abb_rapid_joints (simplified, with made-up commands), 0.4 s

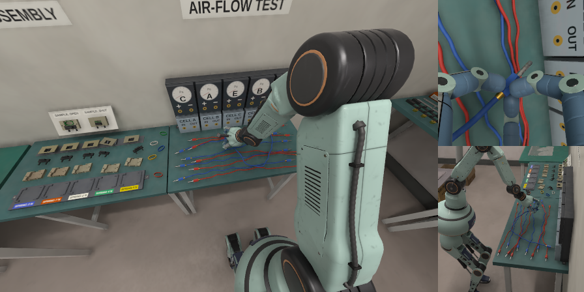R joints -1 25 124 -44 -22 83, 522 71 87, 59 27 -76, 71 -62 33, 8, tips 0 -15 133, 6 3 130, -12 7 133. Torso joints 254. Base. Head -10 54. Camera 45 197 693, 58 -10 -81, -17 -98 0
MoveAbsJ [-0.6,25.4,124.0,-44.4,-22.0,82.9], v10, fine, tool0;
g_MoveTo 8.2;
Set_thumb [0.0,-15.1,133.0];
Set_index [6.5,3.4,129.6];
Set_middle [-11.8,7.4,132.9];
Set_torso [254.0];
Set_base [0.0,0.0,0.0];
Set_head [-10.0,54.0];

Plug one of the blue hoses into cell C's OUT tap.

MoveAbsJ [3.3,28.0,122.0,-23.4,-20.0,72.9], v300, fine, tool0;
g_MoveTo 0.0;
Set_thumb [0.0,-8.1,127.9];
Set_index [5.5,3.4,129.6];
Set_middle [-2.8,-1.6,123.9];
Set_base [0.1,0.0,0.0];
Set_head [-10.1,53.9];
